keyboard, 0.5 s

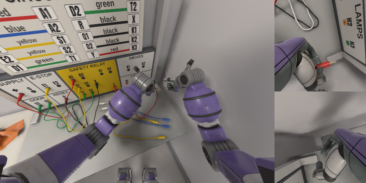R 183 430 412, -58 49 65, 64 77 -1, 11, tips 17 29 107, 17 65 107, 7 43 74, -10 40 66. L 108 427 391, 68 32 66, 37 -93 6, 0, tips 17 -35 106, 19 -56 108, 6 -45 63, -10 -43 55. Base. Head 0 52. Camera 1363, 0 79 62, 100 0 0

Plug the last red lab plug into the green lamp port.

L> a19 f50 w57 i1 q6 l7 x1
